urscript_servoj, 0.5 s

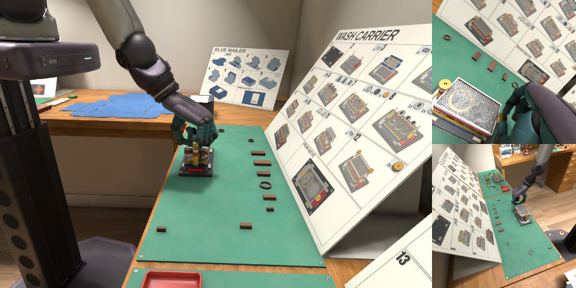R joints 35 54 25 114 -2 -17 -34, 525 -51 950, 0 0 -100, 99 17 0, 3, tips 18 34 106, 19 60 108, 6 44 72, -10 40 64, -22 40 58. Torso joints 855. Base. Camera 690 -547 1186, -21 89 -39, 97 24 3
servoj([0.6146, 0.9433, 0.4349, 1.9906, -0.0277, -0.2989, -0.5894])
rq_move(246)
set_thumb([0.018, 0.034, 0.106])
set_index([0.019, 0.060, 0.108])
set_middle([0.006, 0.044, 0.072])
set_ring([-0.010, 0.040, 0.064])
set_little([-0.022, 0.040, 0.058])
set_torso([0.855])
set_base([0.000, 0.000, 0.0000])

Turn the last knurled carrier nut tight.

servoj([0.6120, 0.9437, 0.4338, 1.9909, -0.0260, -0.3006, -0.5895])
rq_move(237)
set_thumb([0.009, 0.032, 0.106])
set_index([0.028, 0.062, 0.108])
set_little([-0.021, 0.040, 0.058])
set_base([0.000, 0.000, 0.0002])
